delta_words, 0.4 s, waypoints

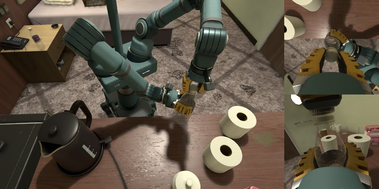R 197 535 374, 95 0 -32, -32 1 -95, 55. L 183 440 377, 0 100 0, -99 0 12, 29. Camera 1622, -2 78 62, 100 2 0

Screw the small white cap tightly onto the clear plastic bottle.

R away 1 tipaway 0 close 8 L left 2 down 2 cw 52 close 5
